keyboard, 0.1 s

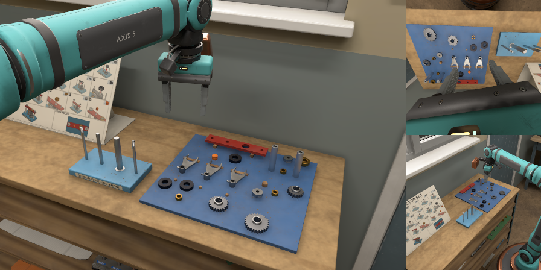R -29 363 711, 0 100 4, -99 0 14, 70. Base. Camera 619, 1 52 85, 100 -3 0

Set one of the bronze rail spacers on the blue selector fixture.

> a3 f19 s17 i1 e1
